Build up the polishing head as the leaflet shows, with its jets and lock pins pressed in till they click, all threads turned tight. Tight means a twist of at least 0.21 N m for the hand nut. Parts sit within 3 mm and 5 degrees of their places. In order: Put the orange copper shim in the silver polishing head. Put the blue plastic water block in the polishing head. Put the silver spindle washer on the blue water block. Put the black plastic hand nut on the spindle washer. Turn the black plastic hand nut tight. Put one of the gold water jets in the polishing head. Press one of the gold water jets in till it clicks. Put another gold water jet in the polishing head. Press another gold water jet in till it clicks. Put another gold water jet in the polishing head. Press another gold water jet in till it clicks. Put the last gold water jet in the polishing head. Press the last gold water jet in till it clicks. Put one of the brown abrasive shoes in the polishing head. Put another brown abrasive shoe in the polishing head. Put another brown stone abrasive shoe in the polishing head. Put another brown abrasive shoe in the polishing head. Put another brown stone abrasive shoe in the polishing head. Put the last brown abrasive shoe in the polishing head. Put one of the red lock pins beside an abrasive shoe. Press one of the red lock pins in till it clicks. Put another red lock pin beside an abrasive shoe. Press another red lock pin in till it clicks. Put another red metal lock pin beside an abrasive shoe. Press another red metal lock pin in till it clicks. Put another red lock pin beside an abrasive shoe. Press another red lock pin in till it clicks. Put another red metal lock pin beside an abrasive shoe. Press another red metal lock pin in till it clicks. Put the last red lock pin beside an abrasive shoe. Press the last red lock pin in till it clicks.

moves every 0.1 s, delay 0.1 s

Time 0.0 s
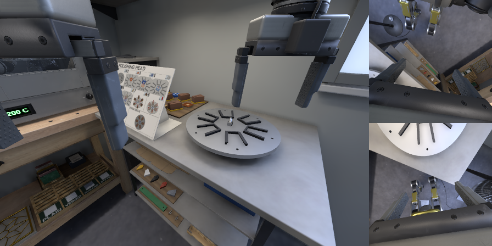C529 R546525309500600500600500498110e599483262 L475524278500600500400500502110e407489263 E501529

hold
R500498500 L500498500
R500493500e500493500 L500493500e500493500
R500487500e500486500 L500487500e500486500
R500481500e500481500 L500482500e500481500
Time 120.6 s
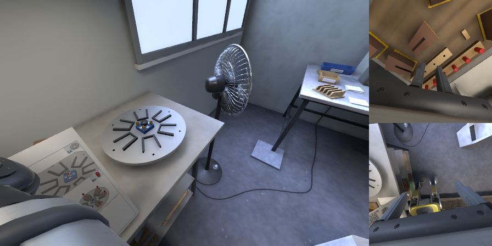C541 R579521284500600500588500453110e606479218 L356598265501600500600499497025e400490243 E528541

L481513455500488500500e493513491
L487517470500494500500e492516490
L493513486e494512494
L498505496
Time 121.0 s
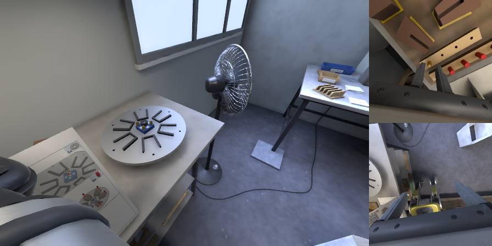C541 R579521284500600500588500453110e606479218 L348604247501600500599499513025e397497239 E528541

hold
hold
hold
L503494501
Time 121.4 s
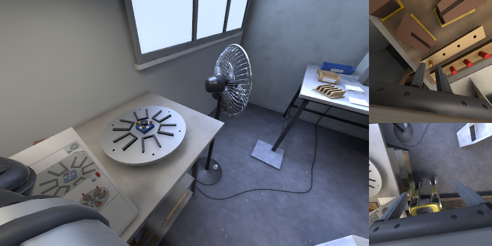C541 R579521284500600500588500453110e606479218 L348604247500600500599500512025e397497239 E528541

L509489502e507486505
L522487503e512478512
L532491503e515475516
L531499503e511482515
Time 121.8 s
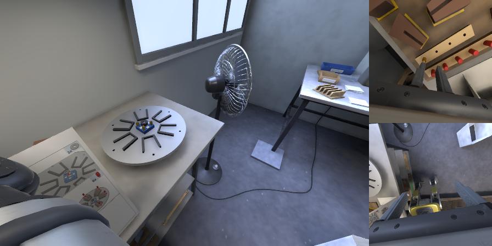C541 R579521284500600500588500453110e606479218 L355600248500600500599500512025e400491241 E528541

L523506502e504492512
L511507501
L503504500
hold
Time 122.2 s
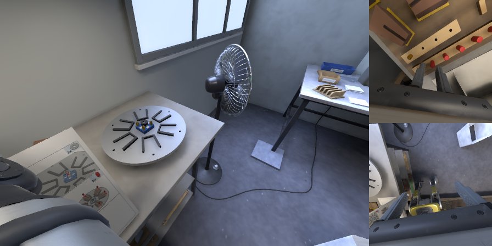C541 R579521284500600500588500453110e606479218 L363601249500600500599500512025e402486246 E528541

hold
hold
L496495500e501498505
L490491499e501498507
L478495498
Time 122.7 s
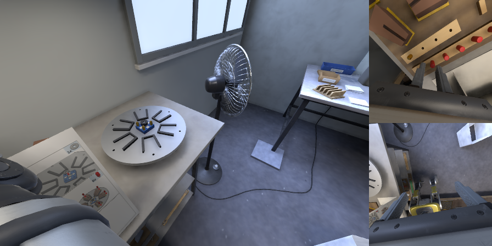C541 R579521284500600500588500453110e606479218 L362601249500600500599500513025e403486247 E528541

L468503496
L470511496
L479514498
L490510499
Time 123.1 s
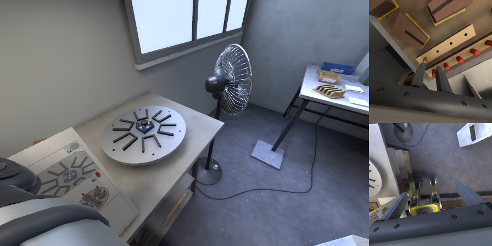C541 R579521284500600500588500453110e606479218 L350602247501600500599499512025e397494247 E528541

L497504499
L500501500
hold
hold
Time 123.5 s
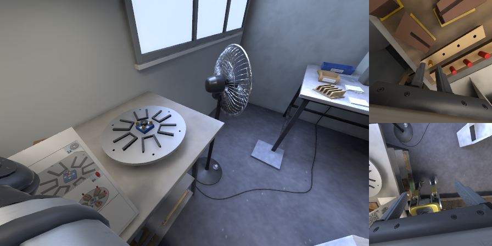C541 R579521284500600500588500453110e606479218 L348604247500600500599500512025e396495247 E528541

hold
L500507500
L500515500
L500517500
L500515500
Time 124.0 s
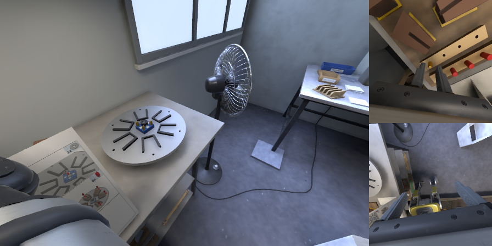C541 R579521284500600500588500453110e606479218 L348607247500600500599500512025e395497247 E528541

L500509500
hold
hold
hold
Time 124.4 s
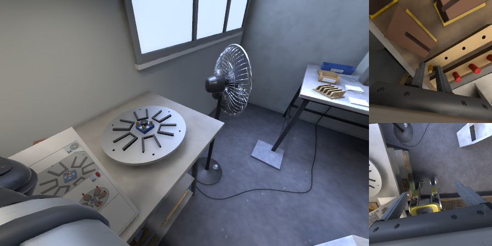C541 R579521284500600500588500453110e606479218 L348611247500600500599500512025e393500247 E528541

L500500500500500500475
hold
hold
hold
L500493500
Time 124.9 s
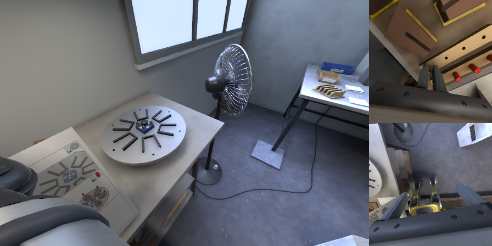C541 R579521284500600500588500453110e606479218 L348611247500600500599500512010e393500247 E528541

L500481500
L508472510
L522469530
L532475547
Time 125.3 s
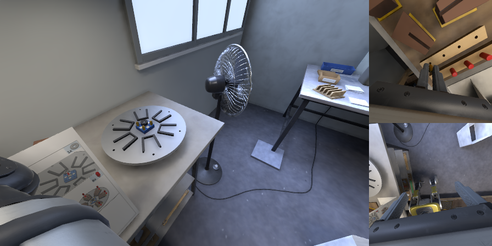C541 R579521284500600500588500453110e606479218 L350604249500600500599500512010e396494248 E528541

L538485555
L540492558
L541495559
L542495559
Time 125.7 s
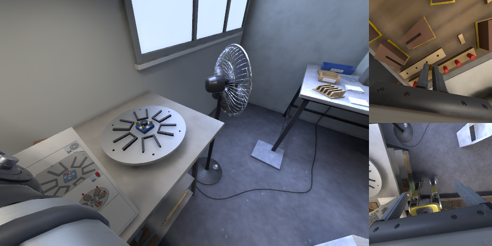C541 R579521284500600500588500453110e606479218 L367596275500600499599500512010e408481267 E528541

L542495558e525489538
L543495557
L545495556
L546494555
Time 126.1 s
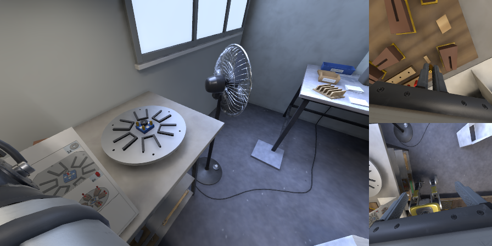C541 R579521284500600500588500453110e606479218 L386594300500600499599500512010e420477283 E528541

L546494553e525496522
L547494551e513498511
L549494551e507500508
L551493550e508503511
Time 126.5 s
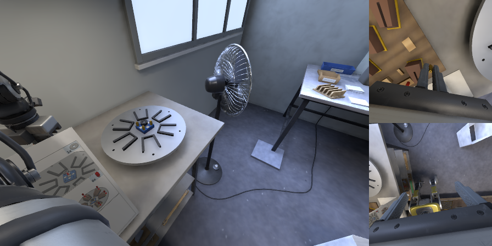C541 R579521284500600500588500453110e606479218 L404592319500600499599500512010e427476290 E528541

L553493549e510505515
L554493548e512507519
L555494546e511510521
L556495545e505516522
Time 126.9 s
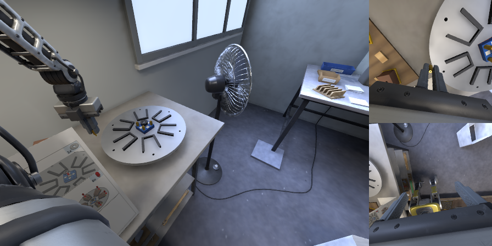C541 R579521284500600500588500453110e606479218 L427589341500600500599500512010e432478297 E528541

L557495545e500522524
L553497542e501526526
L545503537e504528527
L534512528e504529525
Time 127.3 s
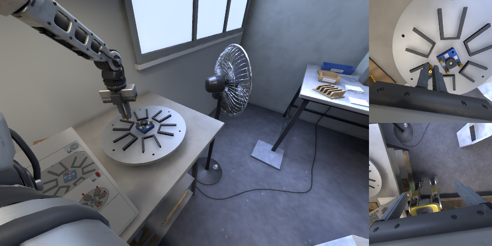C541 R579521284500600500588500453110e606479218 L451588360500600500599501512010e435486307 E528541

L521521518e500528520
L511521509e497522513
L504512503e495513506
L501504501e495506502
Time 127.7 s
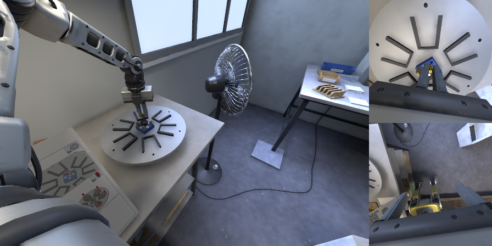C541 R579521284500600500588500453110e606479218 L462595368500600500599500512010e435498316 E528541

hold
hold
hold
hold
L500500499
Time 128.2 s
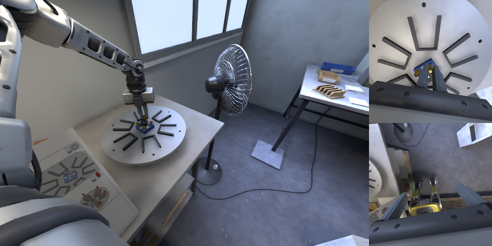C541 R579521284500600500588500453110e606479218 L462596369500600500599500512010e434500317 E528541

L499502499
L499506500
L500509500
L500507500
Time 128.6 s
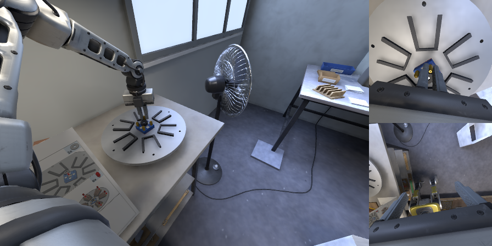C541 R579521284500600500588500453110e606479218 L462598369500600500599500512010e434500317 E528541

hold
hold
hold
L500501500
L500502500500500500511
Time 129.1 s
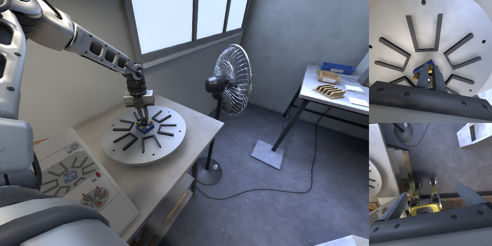C541 R579521284500600500588500453110e606479218 L462599369500600500599500512010e434501318 E528541

L500502500
hold
hold
L500498500
L500491500
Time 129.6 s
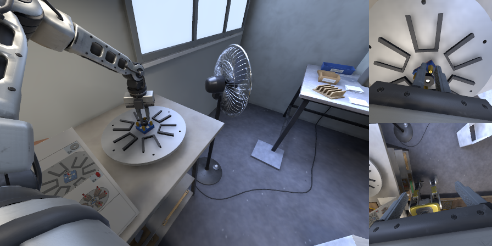C541 R579521284500600500588500453110e606479218 L462600369500600500599500512021e435501318 E528541

L500485500e494496495
L500488500e492500496
L500495499e494503499
L500499500
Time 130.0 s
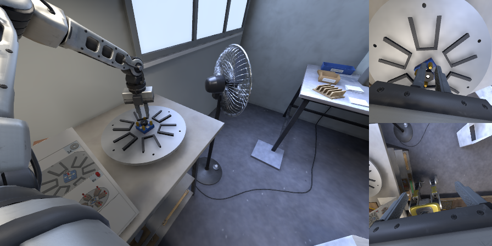C541 R579521284500600500588500453110e606479218 L462595369500600500599500512021e432500316 E528541

hold
L500500500
L500500500500500500479
hold
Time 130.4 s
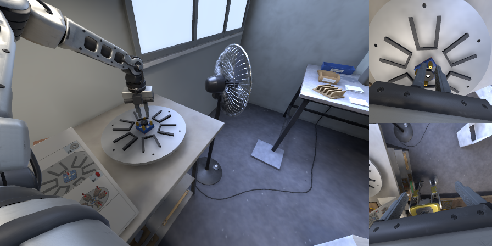C541 R579521284500600500588500453110e606479218 L462595369500600500599500512019e432500316 E528541

hold
hold
L500501500
L500506500
L500512500
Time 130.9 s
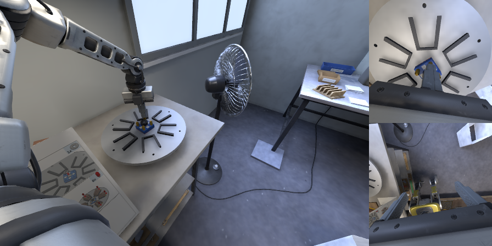C541 R579521284500600500588500453110e606479218 L462596369500600500599500512000e432501317 E528541

L500514500
L499518499
L499519499
hold
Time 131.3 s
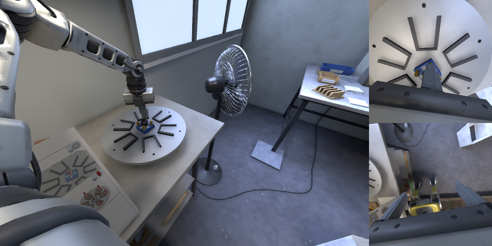C541 R579521284500600501588500453110e606479219 L462596370500600502599500512000e432501318 E528541

hold
L499519499498500500500
hold
L499517499
L499507499
L496494498498500500510
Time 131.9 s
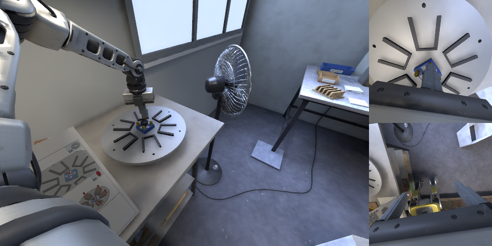C541 R579521284500600500588500453110e606479219 L462596370500600501599500512000e432501318 E528541

L476483492499501500508
L455476484501503500514
L440485478500504500500
L435497478500505500507
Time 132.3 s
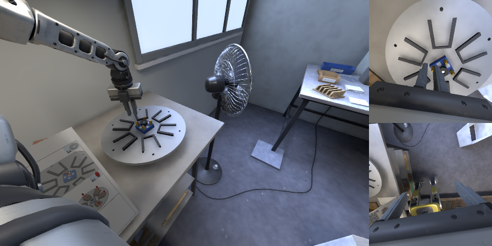C541 R579520284500600500588500453110e606479218 L449589364500600501600500509014e423498310 E528541

L433504477500505500500
L434505476499505500508
L434504474499505501500
L433504473500505501508
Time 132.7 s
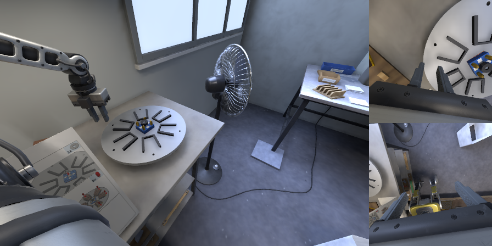C541 R579521284500600500588500453110e606479218 L420590354501600500600499502029e404501294 E528541

L434504470500505501500
L437503466500504501508
L440503461499504501500
L443503457499505500508
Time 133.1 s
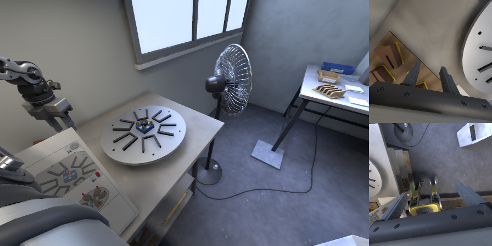C541 R579521284500600500588500453110e606479218 L389592337500600500600500494045e397498277 E528541

L446504453500505500500
L449504450500505501508
L453503446500505501500
L457503443499505501508
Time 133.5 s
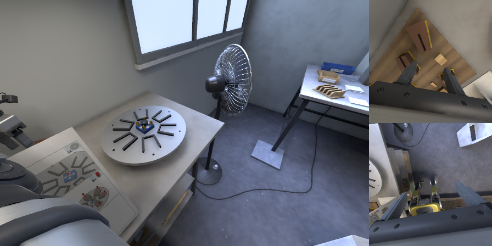C541 R579521284500600500588500453110e606479218 L367593316500600501599500487061e395497263 E528541

L462504441499505500500
L464504439500505500508
L466504438500505500500
L466503438499505501508
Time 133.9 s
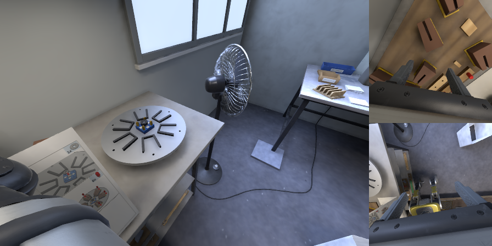C541 R579521284500600500588500453110e606479218 L353595292501600501598500480077e394498252 E528541

L467504438499505501500
L468507441499505500500
L475513453
L483518468500502500500
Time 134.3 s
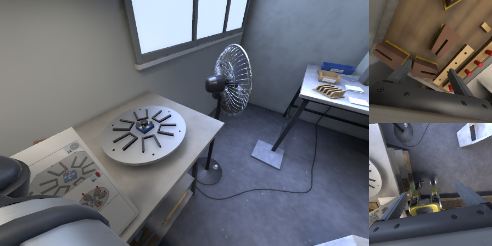C541 R579521284500600500588500453110e606479218 L338599264501600500596499473085e392507236 E528541

L491513485
L497505496499500501503
L500501500499500501500
L500500501
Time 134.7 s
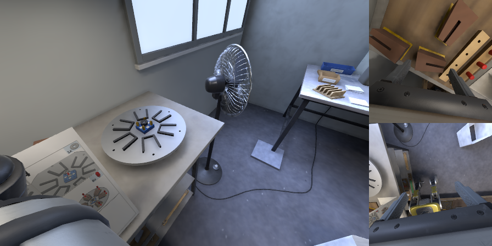C541 R579521284500600500588500453110e606479218 L336602260500600500596500472088e392510235 E528541

hold
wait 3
L500510500
L500520500
L501522501
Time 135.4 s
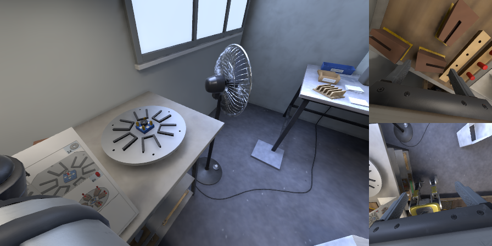C541 R579521284500600500588500453110e606479218 L335604260500600500596500472088e391511235 E528541

L500519501
L500511500
L500504500500501500460
L500501499500501500460
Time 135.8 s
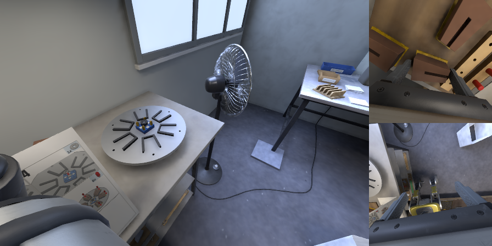C541 R579521284500600500588500453110e606479218 L336612261500600500596500472088e390516236 E528541

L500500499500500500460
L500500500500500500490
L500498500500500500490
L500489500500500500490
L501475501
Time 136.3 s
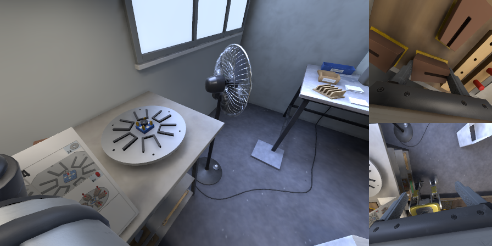C541 R579521284500600500588500453110e606479218 L336612260500600500596500471073e390516236 E528541

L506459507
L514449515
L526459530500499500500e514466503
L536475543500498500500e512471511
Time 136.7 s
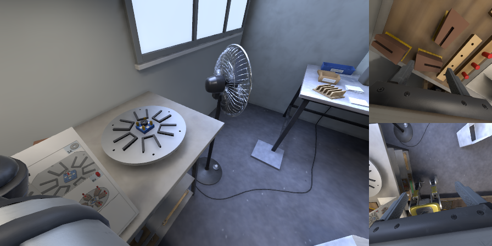C541 R579521284500600500588500453110e606479218 L338596264500600500596500472074e394504236 E528541

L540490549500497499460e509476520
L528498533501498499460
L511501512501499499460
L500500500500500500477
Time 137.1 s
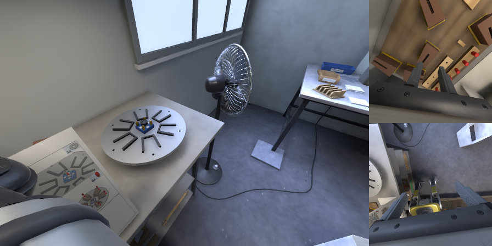C541 R579521284500600500588500453110e606479218 L353589281500600500597500475012e398493241 E528541

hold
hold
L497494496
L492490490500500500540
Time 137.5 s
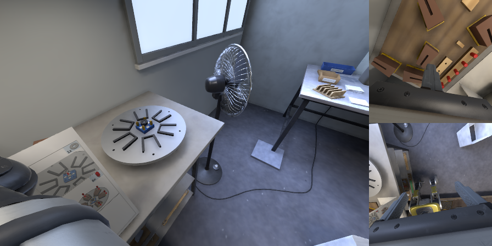C541 R579521284500600500588500453110e606479218 L353589281500600499597500475000e398493241 E528541

L482498479500501500540
L473512469500502500540
L469523465500502500540
L471529466501502500540
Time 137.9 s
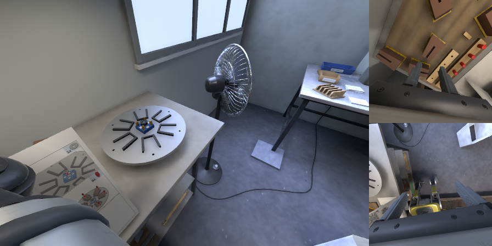C541 R579521284500600500588500453110e606479218 L346589273500600500596500473040e397497238 E528541

L479529475500501500519
L487525485
L494515494
L498506498
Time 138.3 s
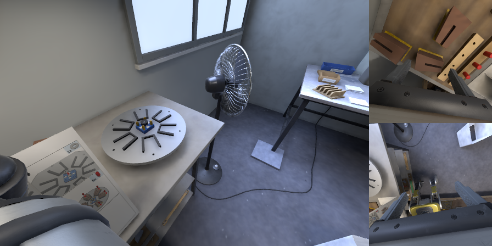C541 R579521284500600500588500453110e606479218 L336601261500600500596500472088e392509235 E528541

hold
hold
hold
L500510500
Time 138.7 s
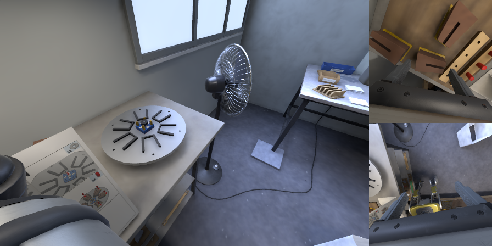C541 R579521284500600500588500453110e606479218 L336602261500600500596500472088e392510235 E528541

L501519500
L501522500
L500519499
L500511500
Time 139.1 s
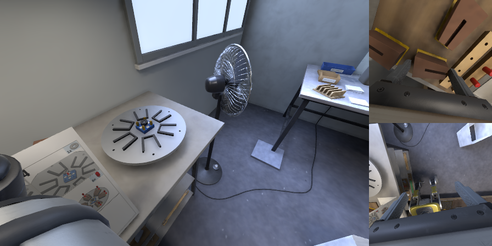C541 R579521284500600500588500453110e606479218 L336611261500600500596500472088e390515236 E528541

L500504501501500500460
L500500500500500500460
L500500499500500500460
L500500499500500500490
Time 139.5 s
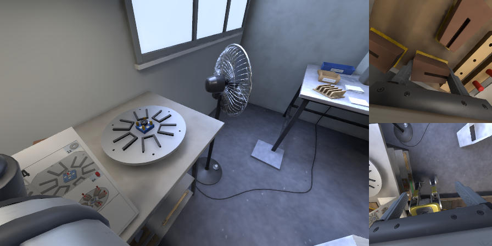C541 R579521284500600500588500453110e606479218 L336612261500600500596500472073e390516236 E528541

L500498500500500500490
L500488500500500500490
L501475501
L506459507
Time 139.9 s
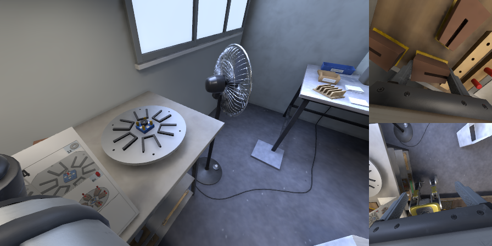C541 R579520284500600500588500453110e606479218 L336609261500600500596500472073e390514235 E528541

L513449515
L525457530500499500500
L536473542500498500500
L542488549500498499500
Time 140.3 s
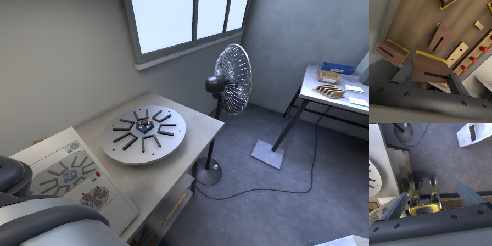C541 R579521284500600500588500453110e606479218 L344590271499600500596501473073e396500236 E528541

L543497551500497499500e506483523
L543501552
L543501551500498500500
L544501551501498500500
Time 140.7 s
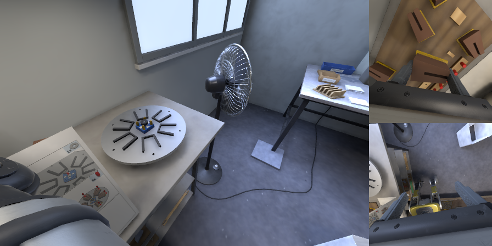C541 R579520284500600500588500453110e606479218 L363589293500600500597500476073e399491247 E528541

L544501551501498500500
L543501551500497500500
L543501551
L543501551501498499500
